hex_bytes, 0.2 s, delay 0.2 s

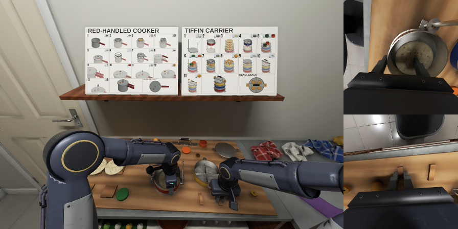R 222 628 288, 0 100 0, -100 0 4, 15. L -9 610 346, 0 100 1, -15 -1 99, 70. Base. Head 0 31. Camera 652, 0 51 86, 100 0 0

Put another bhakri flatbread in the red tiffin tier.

800800800800800800FFD7FD8027FA8008008005DD800800800800800
